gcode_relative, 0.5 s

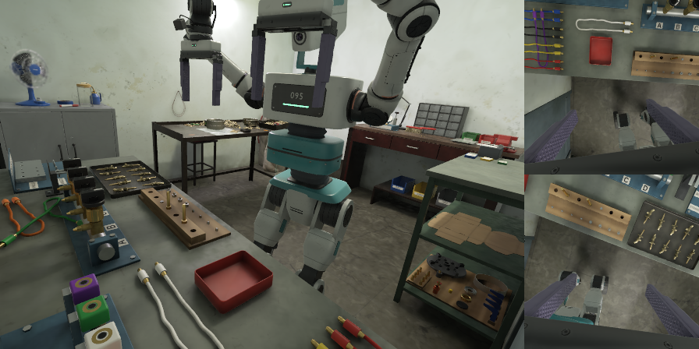R 389 -208 1134, 0 0 -100, 0 -100 0, 128. L 517 178 1174, 0 0 -100, 0 -100 0, 128. Base. Camera 983 462 1195, -78 -54 -32, -59 80 8

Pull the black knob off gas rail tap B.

M100 (base) 120.2 0.0 0.1
